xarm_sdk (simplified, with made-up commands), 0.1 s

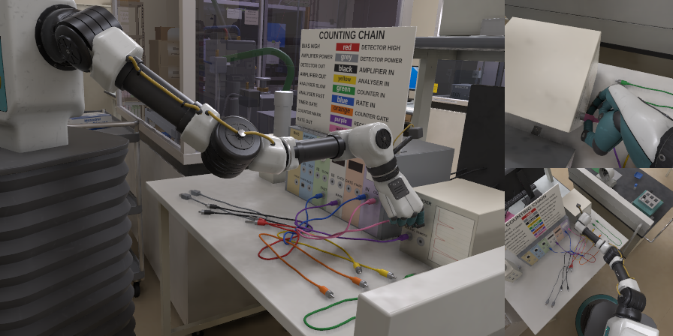R 468 -697 891, 61 8 -79, -43 -80 -42, 2, tips 16 34 106, 18 56 109, 6 45 62, -10 43 56, -22 42 51. Base. Camera -510 -911 1266, 80 53 -27, 56 -83 3
arm.set_servo_cartesian([468.0, -696.6, 891.1, -152.1, -26.9, -41.9])
arm.set_gripper_position(14)
arm.move_thumb(16.2, 34.1, 106.4)
arm.move_index(18.4, 56.2, 109.0)
arm.move_middle(6.2, 45.1, 62.4)
arm.move_ring(-9.9, 43.4, 55.8)
arm.move_little(-21.9, 41.9, 50.6)
base.move(0.0, 0.0, 0.0)

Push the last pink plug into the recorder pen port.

arm.set_servo_cartesian([468.9, -696.0, 890.7, -151.9, -26.9, -41.7])
arm.set_gripper_position(42)
arm.move_thumb(15.2, 31.1, 106.4)
arm.move_index(17.4, 59.2, 109.0)
arm.move_middle(6.2, 44.9, 63.0)
arm.move_ring(-10.2, 42.9, 55.4)
arm.move_little(-21.5, 41.9, 50.6)
base.move(0.1, 0.0, 0.0)
